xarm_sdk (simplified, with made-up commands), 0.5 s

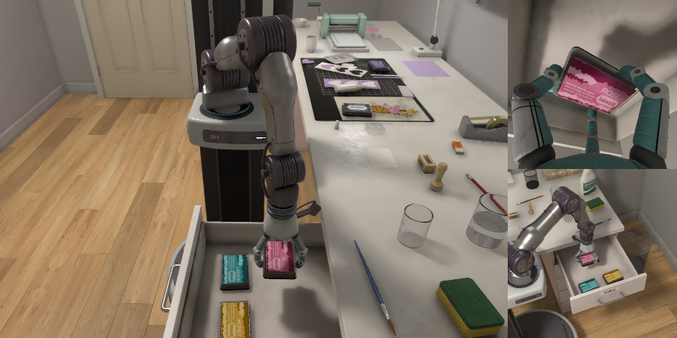R 395 138 107, 0 0 -100, 100 0 0, 81, tips 0 -49 124, 40 23 123, -40 23 123. Camera 978 98 731, -83 -2 -56, -3 100 0
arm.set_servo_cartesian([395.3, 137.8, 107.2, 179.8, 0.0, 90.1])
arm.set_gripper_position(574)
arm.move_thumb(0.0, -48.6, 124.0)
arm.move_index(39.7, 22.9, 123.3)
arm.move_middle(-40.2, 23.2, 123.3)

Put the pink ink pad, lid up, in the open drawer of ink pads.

arm.set_servo_cartesian([397.1, 135.4, 51.2, 179.4, 0.1, 90.1])
arm.set_gripper_position(468)
arm.move_thumb(0.0, -39.7, 123.8)
arm.move_index(19.7, 13.9, 120.3)
arm.move_middle(-20.3, 14.2, 120.3)
